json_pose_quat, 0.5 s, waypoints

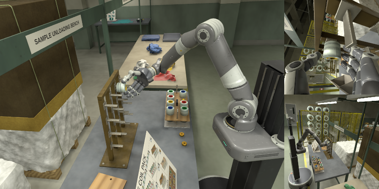R 618 -245 379, 84 51 -18, -6 -26 -96, 67, tips 0 -46 176, 30 44 178, 0 44 178, -30 44 178. Base. Camera 591 766 902, -5 -87 -50, -99 9 -5
{"arm": {"position": [0.618, -0.245, 0.379], "rotation": [0.524, -0.704, 0.312, -0.365], "gripper": 0.067, "thumb": [0.000, -0.046, 0.176], "index": [0.030, 0.044, 0.178], "middle": [0.000, 0.044, 0.178], "ring": [-0.030, 0.044, 0.178]}, "base": [0.000, 0.000, 0.000]}

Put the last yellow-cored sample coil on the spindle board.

{"arm": {"position": [0.624, -0.248, 0.378], "rotation": [0.523, -0.702, 0.315, -0.367], "ring": [-0.030, 0.043, 0.178]}}
